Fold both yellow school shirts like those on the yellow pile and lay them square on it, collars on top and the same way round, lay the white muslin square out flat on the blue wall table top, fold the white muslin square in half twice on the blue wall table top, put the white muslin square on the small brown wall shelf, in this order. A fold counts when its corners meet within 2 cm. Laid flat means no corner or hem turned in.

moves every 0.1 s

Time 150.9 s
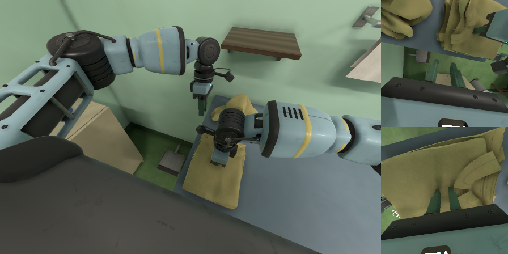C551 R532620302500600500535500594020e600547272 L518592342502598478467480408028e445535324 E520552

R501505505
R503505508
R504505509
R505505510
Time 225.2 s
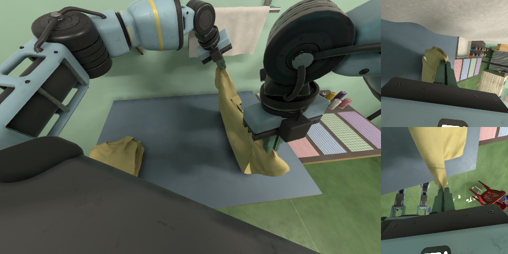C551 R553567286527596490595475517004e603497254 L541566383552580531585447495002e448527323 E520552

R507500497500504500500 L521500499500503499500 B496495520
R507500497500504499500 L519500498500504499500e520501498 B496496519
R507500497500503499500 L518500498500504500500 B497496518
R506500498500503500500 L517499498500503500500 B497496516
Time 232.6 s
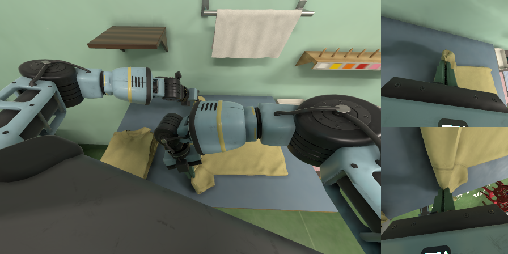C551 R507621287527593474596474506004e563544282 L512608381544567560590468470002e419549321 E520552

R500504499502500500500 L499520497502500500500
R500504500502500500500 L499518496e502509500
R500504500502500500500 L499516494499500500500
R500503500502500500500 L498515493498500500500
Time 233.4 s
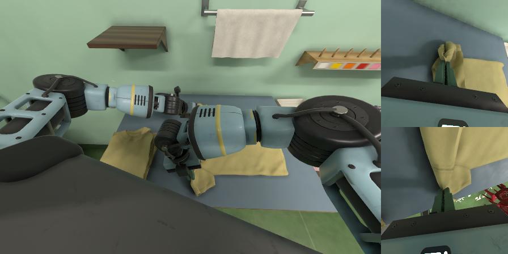C551 R507624287527594479596474504004e562545282 L511622376544568559590467470002e419557320 E520552

R500504500502500500500 L498507496498500501500
R500504500502500500500 L498504498495500501500
R499503500 L498503501492500500500
R499503499501500500500 L498503504490500500500
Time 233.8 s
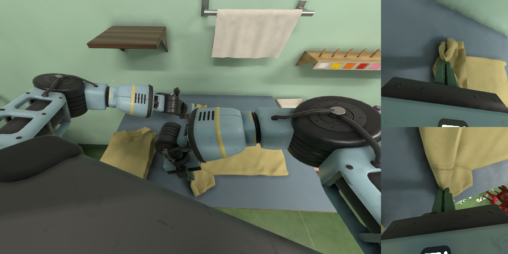C551 R507625287527595481596473504004e562545282 L510625375544572554590465473002e419556320 E520552

R500503499502500500500 L498502507490500500500
R500503500 L498501509490500500500e511485505
R500503500502500500500 L499501511490500500500e513487505
R500503500 L499500514490500501500
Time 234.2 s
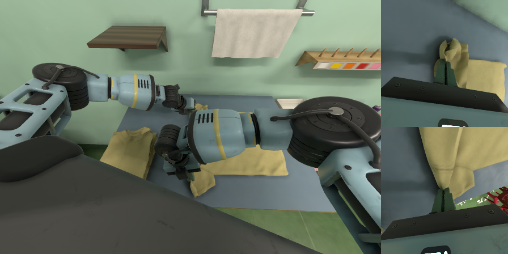C551 R507627286527595484596473503004e562545282 L509625379544579542590461479002e423550322 E520552

R500502500502500500500 L499501514491500501500
L499500509495500500500
hold
L500500500
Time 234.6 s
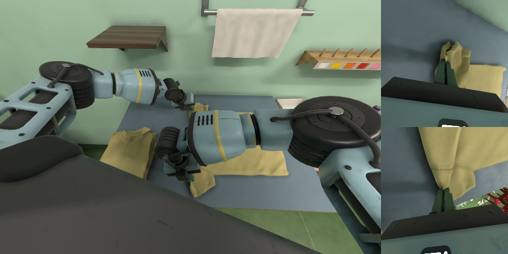C551 R507627286527595486596473503004e562545282 L508625383544583535590460482002e426550323 E520552

hold
hold
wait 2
R501501500
hold
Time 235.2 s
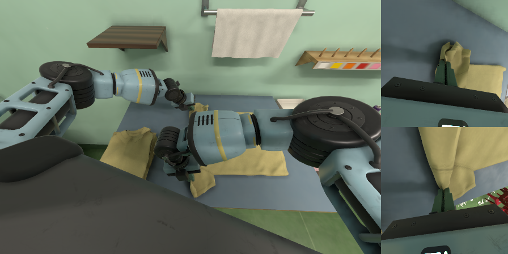C551 R507627286527595486596473503004e562545282 L509625383544583535590460482002e426550323 E520552

R500500500
hold
hold
R500500500500500500507 L500500500500500500510
L500500500500500500508
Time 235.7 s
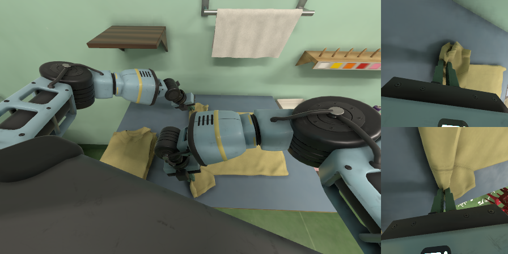C551 R507627286527595486596473503011e562545282 L509625383544583535590460482012e426550323 E520552

hold
L499499500
hold
hold
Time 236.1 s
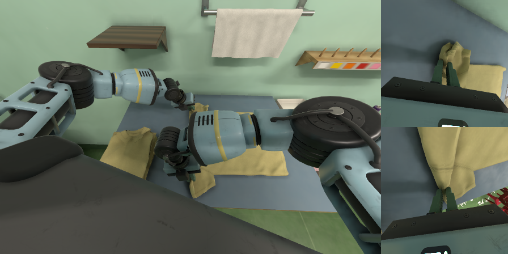C551 R507627286527595486596473503011e562545282 L508625383544583535590460482010e426550323 E520552

R499499500500500500511 L500500500500500500511
hold
R497497501500500501512 L498498500499500500510
R495494501501500502500 L495495499498500501500
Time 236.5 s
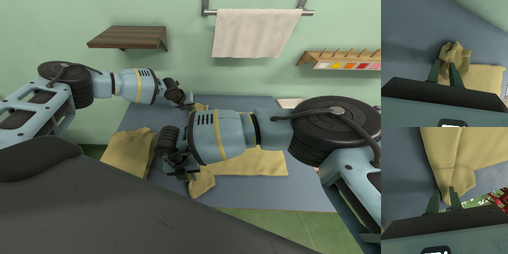C551 R506626286526596486597474503024e562545282 L508625383544583534590460482023e426550323 E520552

R493491500502501503500 L492492499498499502500
R491488499502501503500 L491490497498499502500
R491485500502500503500 L490488497498499502503
R492484500503500503500 L489487497498499502500
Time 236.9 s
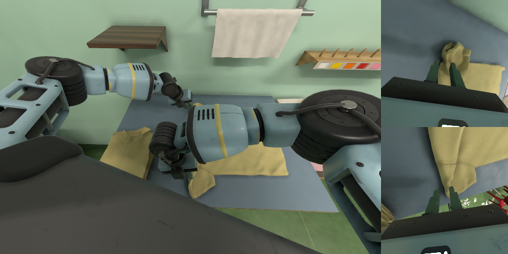C551 R502620286521597489598479501024e562542282 L504620382541585532591462485026e423547322 E520552

R497483500502498503504 L490487495497499503500
R503482501501494504500 L490487493496499505500e496486499
R510481501501491504500 L491487489495499506500e497485499
R516479500501490504500 L491486486495499506500e495486498
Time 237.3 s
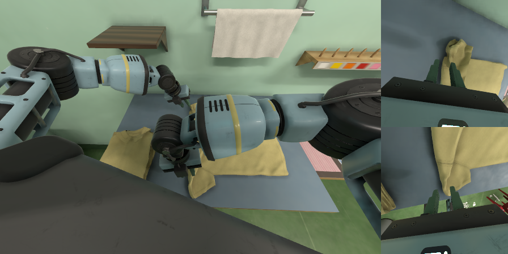C551 R505612287517598493598484510028e567537281 L499614378534590528594468488026e420542321 E520552

R522477500500490504500 L490485483495499505503e492487497
R528476501500490504500 L490484481495499505500e492487497
R532476500501490504503 L490484479495499506504e493486497
R536476500501490504500 L491484478495499506500e494487497
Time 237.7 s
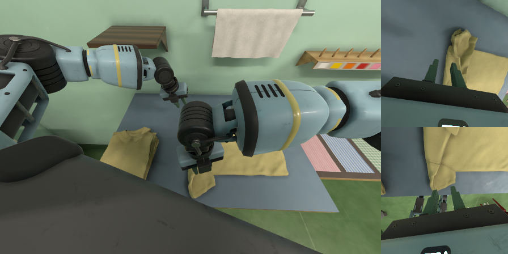C551 R517602287511599497596490525031e583530278 L495607369526594522597475492030e417535320 E520552

R538477500500490504500 L491484478495499506500e493487496
R540478500500491504500 L492485479495499506500e496488497
R541481500501491504500 L492487480495499506503e496489497
R541484500501490503500 L494488481495499505500e499489498
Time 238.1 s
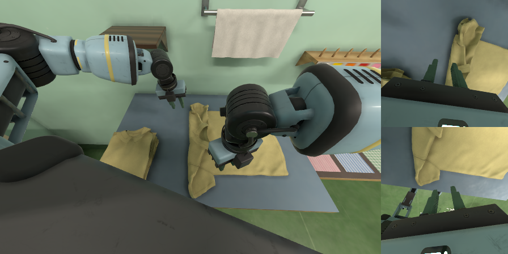C551 R535592287505600499592496539031e603526268 L491601360517597515598483495033e414530318 E520552

R540487500500490503503 L495491483495499506500
R538491500500490504500 L496492487496498506500
R537496500500490503500 L497495491496499505500
R535499500500488501500 L499496493496500503500
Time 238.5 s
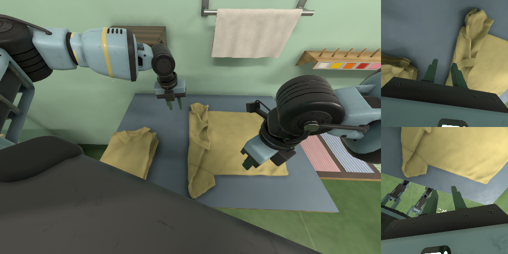C551 R552589287500600500585500553034e619527256 L489598354510599510600491498033e415527318 E520552

R535500499500487500500e523501474 L500497494497500503500
R536500499500487500500 L500497495498500502500
R536500500500487500500 L499497495498500502500
R537503500500487499500 L499498495498500502500
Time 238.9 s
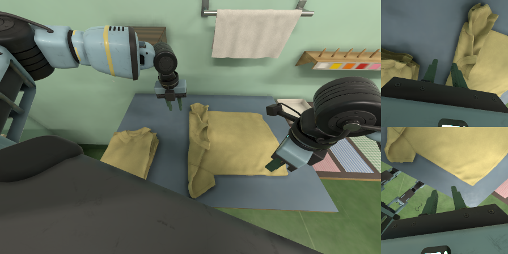C551 R568590287500600500572500569034e630529244 L489597352506600506600494498033e416526319 E520552

R538502500500487499497 L500497496498500502500
R538503499500487500500 L500498497498500503500
R538504499500487500500 L501498497498500503500
R539506500500487500500 L501499497497500502500
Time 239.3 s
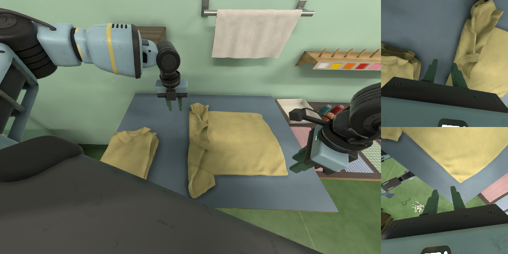C551 R584591286500600500557500582031e637533232 L490596351503600503600497498033e418525319 E520552

R539507500500487500500e510503475 L500499498498499502500
R540508500500487499500e509504476 L500500498498499502500
R531506500500490499500e506504483 L501499499498500502500
R514504499
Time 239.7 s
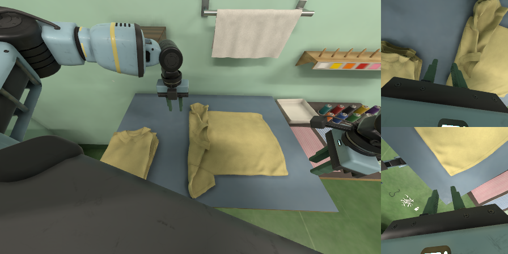C551 R599595286500600500543500590031e641535223 L490596350500600500600500499033e420525320 E520552

R503500501 L500500500
hold
R499500500500500500500
hold
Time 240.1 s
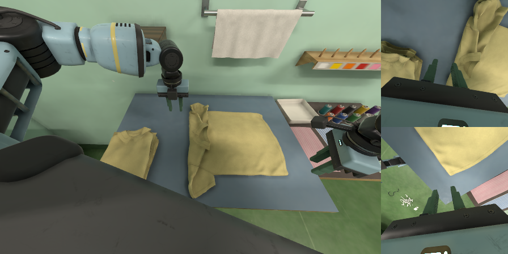C551 R599595286500600500543500590031e641535222 L490596350500600500600500499033e421525320 E520552

R500500500 L503501499
L516506496
L531511492
L537514490
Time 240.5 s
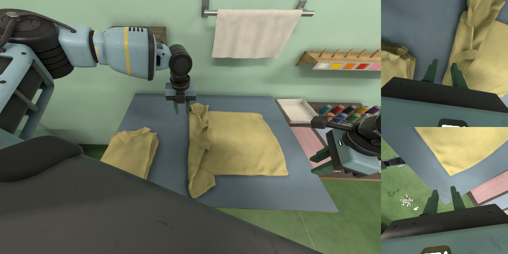C551 R599594286500600500543500590031e641535222 L499599348500600500600500499033e427526321 E520552

L535515490500500500497e532506506
L531516491e530505504
L529516491
L526516492
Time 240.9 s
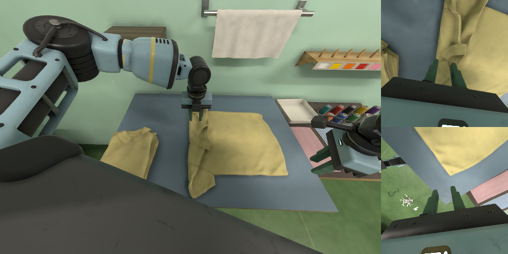C551 R599595286500600500543500590031e641535222 L512606344500600500600500499030e440529324 E520552

L524518491
L523518492
L521520492501500500497
L517520492
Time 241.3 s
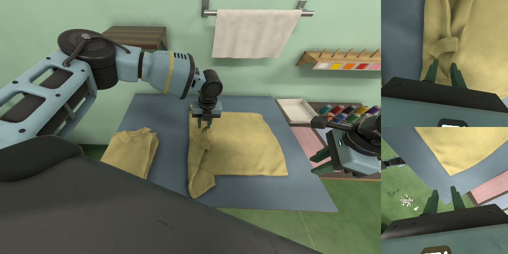C551 R599595286500600500543500590031e641535222 L522615340499600500600501499027e450535324 E520552

L512519494e514508499
L506518497e508506499
L502515499
L500514500
